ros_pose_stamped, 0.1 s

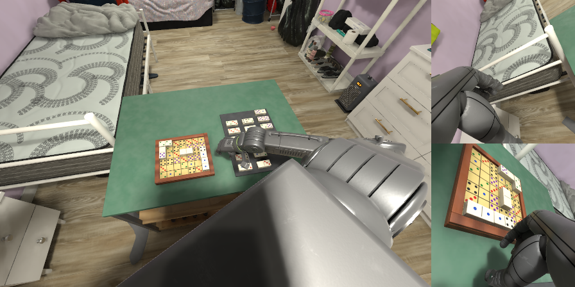R 370 -271 797, 7 -11 -99, 82 57 0, 22, tips 12 16 104, 12 63 105, 6 37 62, -8 34 56, -18 33 50. L 433 364 1135, 0 0 -100, -100 0 0, 81, tips 13 10 103, 18 -89 104, 3 -90 105, -11 -90 102, -24 -88 86. Base. Head -35 57. Camera 109 -40 1417, 45 -31 -84, -57 -82 0
right_pose: {position: {x: 0.3696, y: -0.2713, z: 0.7971}, orientation: {x: 0.465, y: 0.883, z: -0.032, w: 0.056}}
right_gripper: {position: 0.0215}
right_thumb: {thumb_x: 0.0123, thumb_y: 0.0158, thumb_z: 0.1044}
right_index: {index_x: 0.0121, index_y: 0.0630, index_z: 0.1052}
right_middle: {middle_x: 0.0055, middle_y: 0.0369, middle_z: 0.0622}
right_ring: {ring_x: -0.0081, ring_y: 0.0337, ring_z: 0.0557}
right_little: {little_x: -0.0180, little_y: 0.0329, little_z: 0.0502}
left_pose: {position: {x: 0.4329, y: 0.3639, z: 1.1350}, orientation: {x: 0.707, y: -0.707, z: 0.000, w: 0.001}}
left_gripper: {position: 0.0806}
left_thumb: {thumb_x: 0.0127, thumb_y: 0.0104, thumb_z: 0.1033}
left_index: {index_x: 0.0177, index_y: -0.0890, index_z: 0.1042}
left_middle: {middle_x: 0.0034, middle_y: -0.0895, middle_z: 0.1052}
left_ring: {ring_x: -0.0105, ring_y: -0.0901, ring_z: 0.1021}
left_little: {little_x: -0.0237, little_y: -0.0879, little_z: 0.0857}
base: {forward: 0.0000, left: 0.0000, turn_left: 0.000}
head: {pan: -0.606, tilt: 0.993}

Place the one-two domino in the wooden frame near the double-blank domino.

right_pose: {position: {x: 0.3455, y: -0.3311, z: 0.7919}, orientation: {x: 0.625, y: 0.772, z: -0.074, w: 0.089}}
right_gripper: {position: 0.0216}
right_thumb: {thumb_x: 0.0124, thumb_y: 0.0162, thumb_z: 0.1045}
right_index: {index_x: 0.0121, index_y: 0.0632, index_z: 0.1052}
right_middle: {middle_x: 0.0055, middle_y: 0.0370, middle_z: 0.0624}
right_ring: {ring_x: -0.0081, ring_y: 0.0337, ring_z: 0.0558}
right_little: {little_x: -0.0178, little_y: 0.0329, little_z: 0.0503}
left_pose: {position: {x: 0.4333, y: 0.3642, z: 1.1346}, orientation: {x: 0.707, y: -0.707, z: 0.000, w: 0.001}}
base: {forward: 0.0000, left: 0.0001, turn_left: 0.000}
